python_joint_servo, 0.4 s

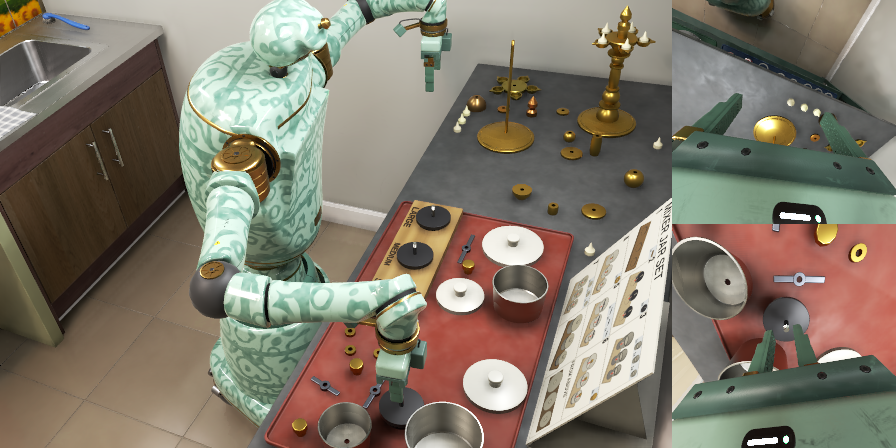R joints 102 81 -88 90 127 -112 47, 463 -532 86, -1 0 -100, 3 100 0, 26. L joints 108 83 -73 123 156 -138 95, 385 384 188, 0 0 -100, 0 100 0, 110. Torso joints 229. Base. Camera 628 -1250 1061, -25 73 -63, 96 25 -9
right.servo_j([1.786, 1.421, -1.535, 1.571, 2.210, -1.962, 0.826])
right.gripper.move(0.026)
left.servo_j([1.886, 1.446, -1.276, 2.154, 2.717, -2.408, 1.664])
left.gripper.move(0.110)
torso.move(0.229)
base.move(0.000, 0.000, 0.000)

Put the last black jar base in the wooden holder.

right.servo_j([1.727, 1.411, -1.548, 1.570, 2.151, -1.861, 0.789])
